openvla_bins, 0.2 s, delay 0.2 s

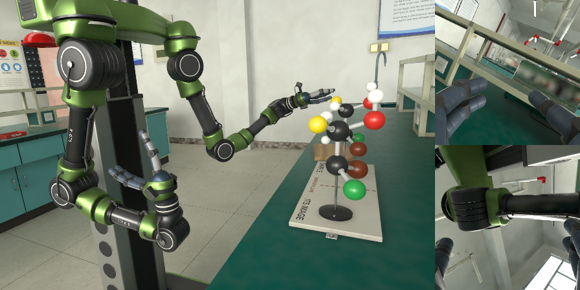R -228 24 714, -69 -72 9, -63 65 43, 126, tips 0 -75 146, 12 74 147, -12 74 147. L 487 -225 1201, 97 -21 -15, -18 -13 -97, 49, tips 0 34 145, 12 -32 146, -12 -33 146. Base. Camera 1197, -7 -97 -23

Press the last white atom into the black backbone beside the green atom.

128 128 128 128 128 128 255 128 128 128 128 128 128 128 128 128 139 157 149 150 136 145 99 128 128 128 128 128 128 128 128 128 128 128 128
